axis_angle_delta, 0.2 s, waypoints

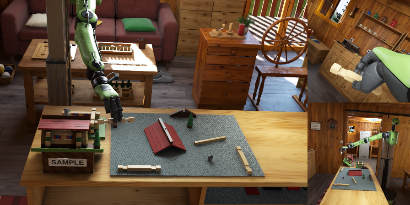R 216 -916 285, 22 -46 -86, 27 -82 50, 14, tips 15 32 124, 24 61 125, 6 61 125, -10 43 56. Base. Camera 193 -2123 1036, 11 87 -49, 99 -9 8

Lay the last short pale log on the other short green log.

position: 0.2 2.6 -1.6; rotation: 0.11 0.28 0.95 14.7; gripper: 0.0; thumb: 0.1 1.2 -0.3; index: -0.1 -0.6 -0.2; middle: 0.0 -0.5 -0.2; ring: 0.0 0.0 0.0
base: 0.0 0.0 0.0
